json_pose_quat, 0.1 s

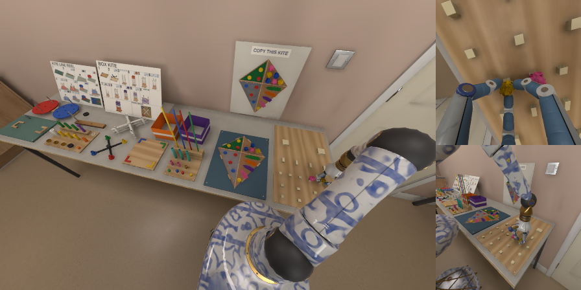R 464 -298 779, 1 0 -100, 70 72 1, 23, tips 0 -22 146, 15 9 146, -17 10 146. Base. Camera 12 170 1519, 58 15 -80, 25 -97 0
{"arm": {"position": [0.464, -0.298, 0.779], "rotation": [0.002, 0.376, 0.926, 0.003], "gripper": 0.023, "thumb": [0.000, -0.022, 0.146], "index": [0.015, 0.009, 0.146], "middle": [-0.017, 0.010, 0.146]}, "base": [0.000, 0.000, 0.000]}

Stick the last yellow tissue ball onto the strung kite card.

{"arm": {"position": [0.464, -0.298, 0.780], "gripper": 0.008, "thumb": [0.000, -0.017, 0.144], "index": [0.011, 0.006, 0.143], "middle": [-0.012, 0.007, 0.144]}}
